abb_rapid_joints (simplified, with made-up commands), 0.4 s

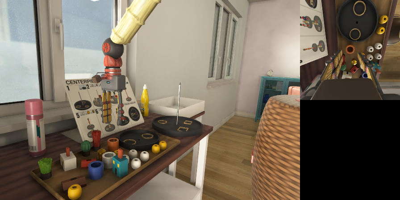R joints -7 41 25 72 0 42 97, 705 85 139, -1 0 -100, -100 0 1, 56. Torso joints 328. Base. Camera 198 611 361, 53 -83 -19, -84 -54 4
MoveAbsJ [-7.0,40.9,25.4,71.6,0.3,42.2,96.7], v10, fine, tool0;
g_MoveTo 55.6;
Set_torso [327.8];
Set_base [0.0,0.0,0.0];

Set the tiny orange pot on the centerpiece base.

MoveAbsJ [-7.1,41.5,26.0,71.6,0.1,40.6,97.1], v40, fine, tool0;
g_MoveTo 55.9;
